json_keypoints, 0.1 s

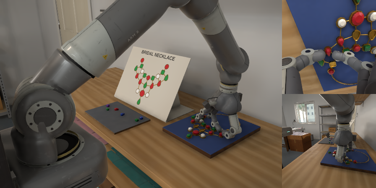R 667 -68 835, 2 7 -100, 31 95 7, 14, tips 0 -20 159, 30 115 165, 0 17 161, -30 114 165. Camera -102 -517 1324, 60 71 -36, 76 -65 -3
{"arm": {"points": [664.4, -76.4, 954.3, 661.8, -84.3, 833.4, 672.2, -52.1, 835.9], "thumb": [0.0, -20.5, 158.6], "index": [30.3, 114.5, 165.2], "middle": [0.0, 16.7, 160.7], "ring": [-30.3, 114.2, 165.5]}}

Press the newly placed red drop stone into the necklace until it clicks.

{"arm": {"points": [668.4, -66.5, 958.6, 665.3, -75.8, 837.6, 676.6, -40.9, 840.2], "index": [30.3, 122.9, 159.0], "middle": [0.0, 18.7, 159.8], "ring": [-30.3, 122.6, 158.7]}}
